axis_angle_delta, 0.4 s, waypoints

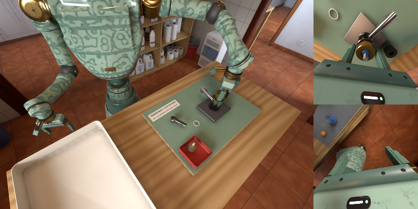R 362 -307 787, 0 0 -100, 0 -100 0, 110. L 391 550 977, -1 0 -100, -83 56 0, 57. Base. Camera 828 131 1505, -62 12 -78, 17 99 3

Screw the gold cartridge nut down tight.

right position: 0.0 0.0 0.0
left position: 0.2 0.0 0.1; rotation: 0.01 0.00 1.00 47.4
base: 0.0 0.0 0.0
